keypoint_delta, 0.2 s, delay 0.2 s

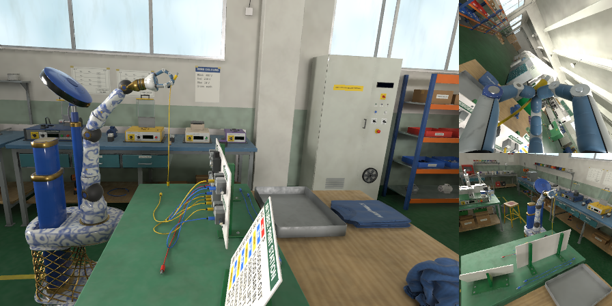R -289 -4 1499, 98 -19 4, -6 -50 -87, 5, tips 0 -10 133, 10 6 131, -9 6 133. Base. Camera 647, 1 24 97, 100 -4 0

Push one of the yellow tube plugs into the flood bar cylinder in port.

R483498425499497443492502453t500503498i500500499m504497497
